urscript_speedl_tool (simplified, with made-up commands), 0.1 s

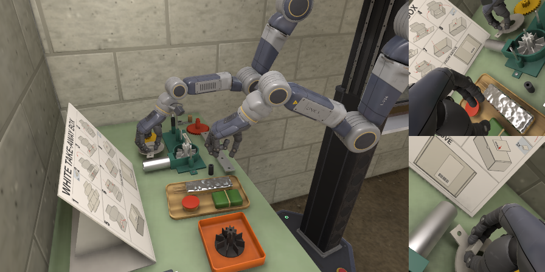R -191 555 852, 0 100 0, -91 0 -42, 14, tips 17 31 124, 23 56 123, 6 65 126, -10 40 59, -21 40 54. L 60 448 666, 0 100 0, 99 0 -15, 28, tips 15 -26 125, 24 -69 126, 6 -69 125, -10 -40 66, -21 -39 60. Base. Camera 601, 0 51 86, 100 -1 0

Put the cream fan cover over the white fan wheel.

right: speedl(in_tool([0.004, -0.005, -0.111, 0.00, 0.00, 0.00]), a=5)
right: rq_move(254)
right: set_thumb([-0.009, -0.012, 0.001])
right: set_index([0.000, 0.000, 0.000])
right: set_middle([0.000, 0.000, 0.000])
right: set_ring([0.000, 0.000, 0.000])
right: set_little([0.000, 0.000, 0.000])
left: speedl(in_tool([0.000, 0.000, 0.000, 0.00, 0.00, 0.00]), a=5)
left: rq_move(181)
left: set_thumb([0.000, 0.000, 0.000])
left: set_index([0.000, 0.000, 0.000])
left: set_middle([0.000, 0.000, 0.000])
left: set_ring([0.000, 0.000, 0.000])
left: set_little([0.000, 0.000, 0.000])
set_base([0.000, 0.000, 0.00])
